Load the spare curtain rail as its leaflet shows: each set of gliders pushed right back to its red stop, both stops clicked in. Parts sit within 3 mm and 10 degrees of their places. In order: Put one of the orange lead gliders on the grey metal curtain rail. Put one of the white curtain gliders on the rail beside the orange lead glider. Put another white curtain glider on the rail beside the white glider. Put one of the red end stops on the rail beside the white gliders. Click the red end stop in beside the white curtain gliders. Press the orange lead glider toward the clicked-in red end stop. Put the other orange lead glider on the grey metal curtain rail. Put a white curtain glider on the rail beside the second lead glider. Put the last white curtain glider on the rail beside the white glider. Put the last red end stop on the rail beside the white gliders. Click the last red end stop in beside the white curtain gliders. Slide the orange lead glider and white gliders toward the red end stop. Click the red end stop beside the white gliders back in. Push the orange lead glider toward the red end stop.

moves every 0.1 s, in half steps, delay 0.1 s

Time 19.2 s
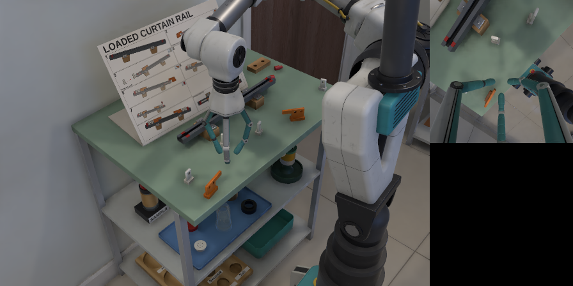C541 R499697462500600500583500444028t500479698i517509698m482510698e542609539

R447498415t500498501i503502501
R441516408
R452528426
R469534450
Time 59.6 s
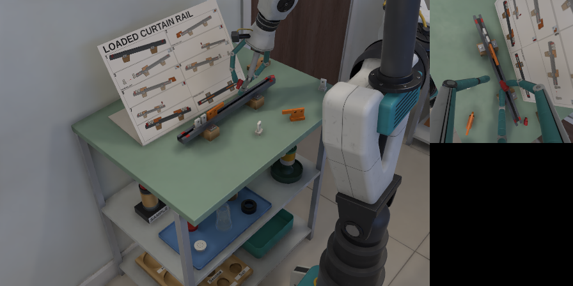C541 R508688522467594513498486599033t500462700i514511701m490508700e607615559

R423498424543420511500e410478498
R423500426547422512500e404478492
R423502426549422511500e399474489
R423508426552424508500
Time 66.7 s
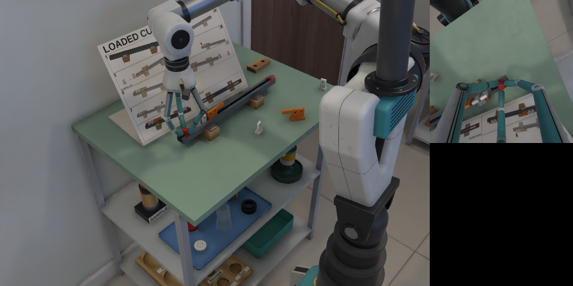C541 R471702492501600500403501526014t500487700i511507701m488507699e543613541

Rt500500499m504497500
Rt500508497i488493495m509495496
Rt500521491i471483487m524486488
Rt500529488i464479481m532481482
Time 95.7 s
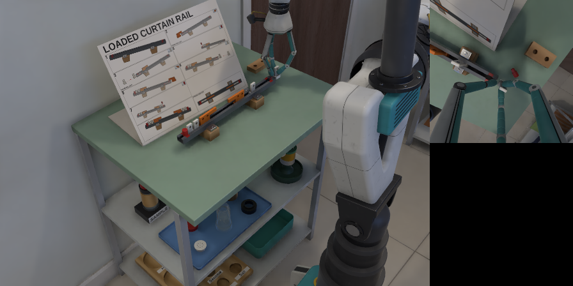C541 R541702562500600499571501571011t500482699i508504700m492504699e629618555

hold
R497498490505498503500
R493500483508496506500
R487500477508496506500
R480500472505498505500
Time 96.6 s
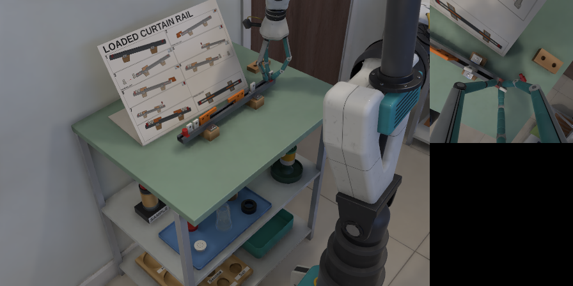C541 R534702554497600504569500572011t500482699i508504700m492504699e624617556

R467496464
hold
hold
hold
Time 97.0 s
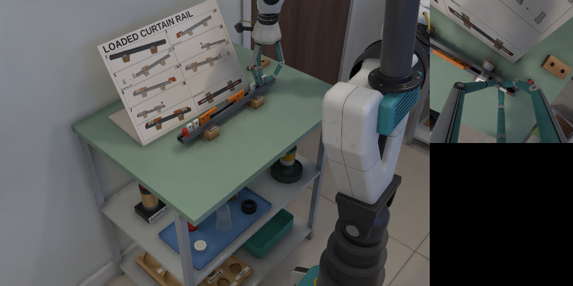C541 R530702550496600504570500572011t500482699i508504700m492504699e619614557

hold
Ri499500500m501500500
R499496498i500500501m500500501
R499494498t500499500i501501500m499500500
R499488498t500498500i501501499m499501499
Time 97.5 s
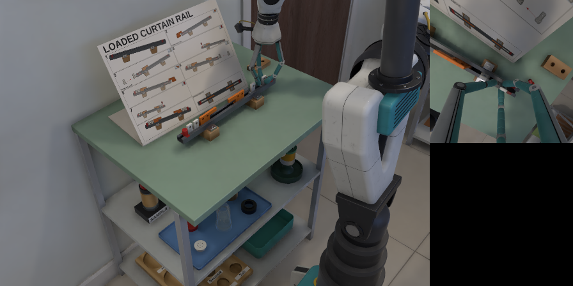C541 R530702550496600503569500572013t500482699i509504701m491504700e619614557

R502468499501502502500t500497500i502501499m498501499
R505452505498504507500t500496500i502502500m498502500
R514458519493512519500t500494500i508505500m491506500
R522478535486522531500t500497500i508505500m492505500
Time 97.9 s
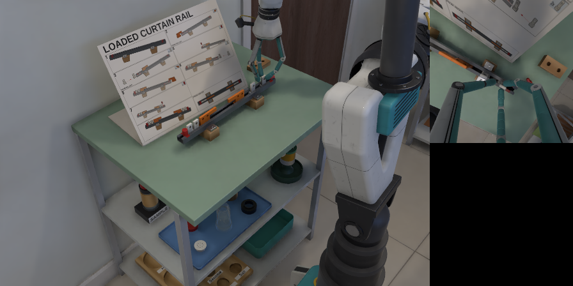C541 R530697551493600502571503570022t500477700i512507700m488507700e623615556

R530500548480528541500t500501500
R534512553477532544500t500503500
R534516553475532544500t500503500
R534518553473532545500
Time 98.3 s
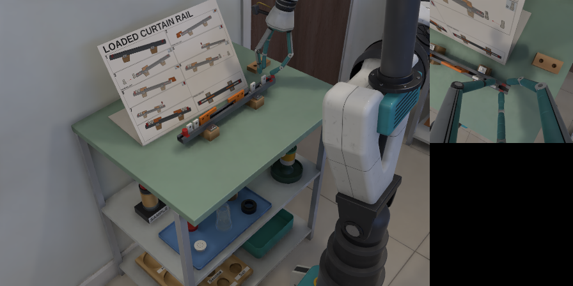C541 R533697559470595493578528556031t500478700i519510700m481510700e643626550

R534518553471530544500
R532520553471528544500
R532520555468528542500
R530522554468526540500i500500499
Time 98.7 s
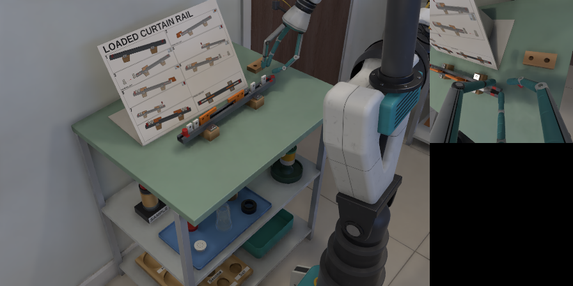C541 R537700567447583485575555536030t500479700i519510700m481510700e657634541

R525528545474522532500
R519532530482516524500
R511526516489508513500
hold
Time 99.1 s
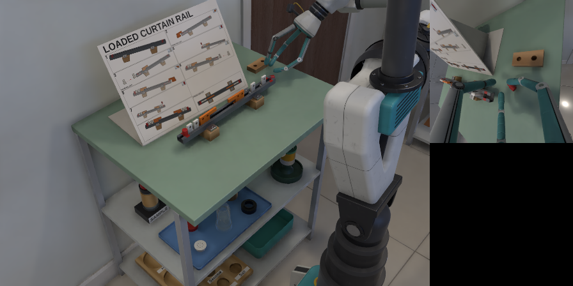C541 R539704573433572481569570521030t500479700i519510699m481510700e661637538

R502502499499502502500
hold
hold
hold
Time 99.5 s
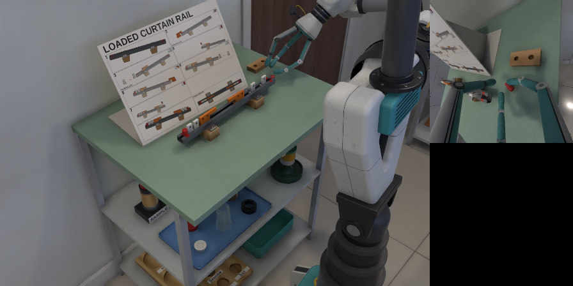C541 R539705573432571481568571520030t500479700i519510699m481510700e662637537

hold
hold
R499496496
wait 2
Rt500494500i499500500m501500500
hold
Rt500494500
Rt500494500
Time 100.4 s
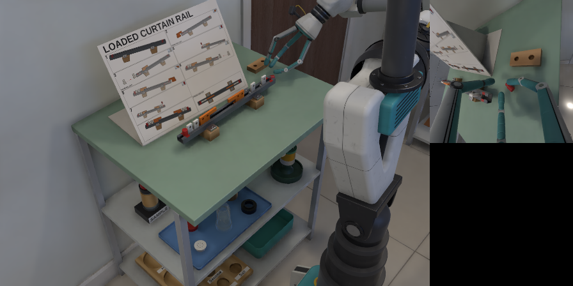C541 R539705573432571481568570520033t500473700i518510699m482510699e662637537

Rt500494500
Rt500493500
Rt500494500
hold
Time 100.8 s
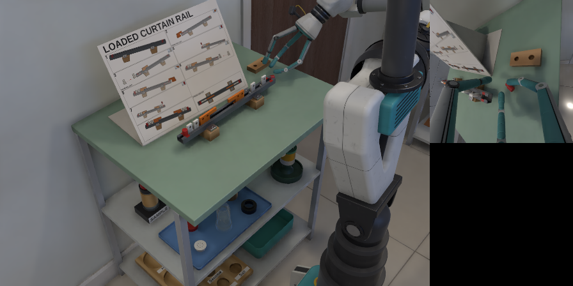C541 R539705573432571481568570520038t500466700i518510699m482510699e662637537

hold
Rt500499500
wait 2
R501516496
R501534496
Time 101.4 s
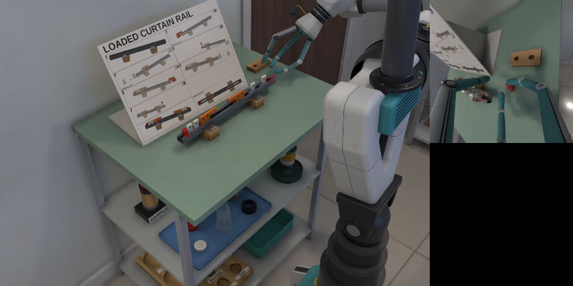C541 R539705573432571481568571520040t500462700i518510699m482510699e662637537

R501548496
R499546498
R499532498500500500500
hold
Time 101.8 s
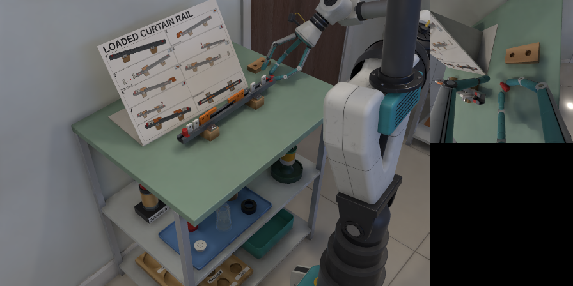C541 R539713573432571480568571520040t500462700i518510699m482510699e660637539

hold
R501498496
Rm501500500
hold
Ri496498501m504498501
hold
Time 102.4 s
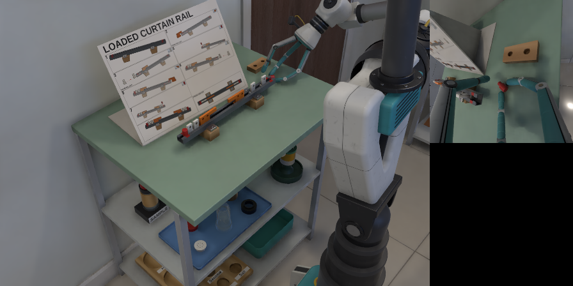C541 R539714573432571480568571520038t500462700i517510699m484509700e660637539

Rm505498500
Ri495498500m504498500
Ri497498499m502499499
Ri495498499m502499499
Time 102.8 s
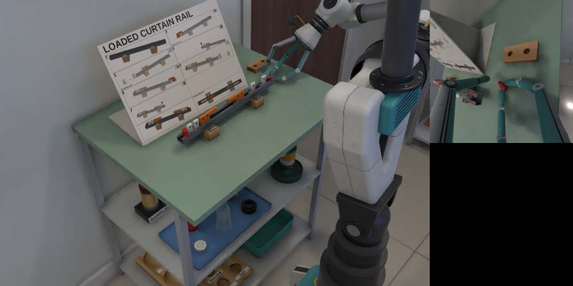C541 R539714573432571480568571520033t500462700i513507700m487507700e660637539

Ri494497498m504498498
Ri493497498m506498498
Ri492497498m507498498
Ri492499498m509499498
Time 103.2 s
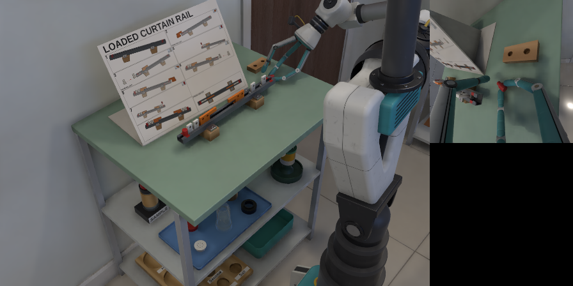C541 R539714573432571480568571520031t500462700i512505700m487506700e660637539

Rm510499498
hold
hold
R501474496493504498500
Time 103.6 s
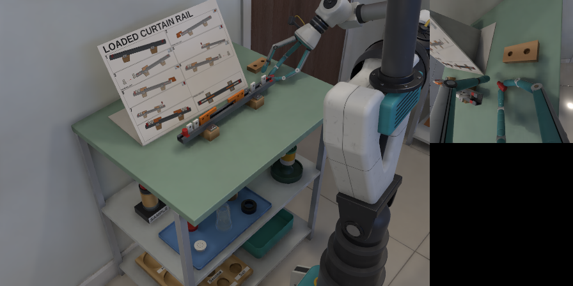C541 R539714573432571480568571520031t500462700i512506700m488506700e660637539

R498452494484512496500
R497438488466528489500
R496438485448544479500
R495444481434556473500
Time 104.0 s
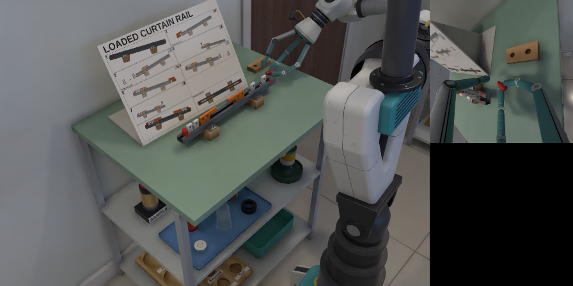C541 R539706572433571478573569500031t500462700i512506700m488506700e660636538

R495450481427562470500
R496458478427564469500
R496464478426566467500
R494474479428566464500
